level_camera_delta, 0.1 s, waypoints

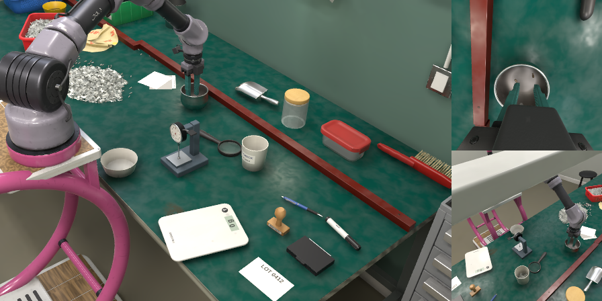R -77 1018 1692, 0 100 0, -71 0 -70, 30. Camera 1071, 3 60 80, 100 -5 0

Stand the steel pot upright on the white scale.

R500470500500500499500
